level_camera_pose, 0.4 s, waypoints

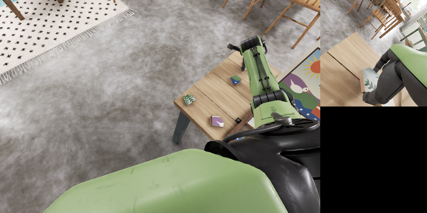R 451 639 548, 17 98 -8, 69 -6 72, 32, tips 15 14 124, 15 79 126, 6 44 64, -10 42 57. Base. Head -17 64. Camera 680, 0 90 43, 100 0 0
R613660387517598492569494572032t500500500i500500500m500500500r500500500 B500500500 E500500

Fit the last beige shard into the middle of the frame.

R612656360523597493581485556018t501512499i501487498m500501499r500501499
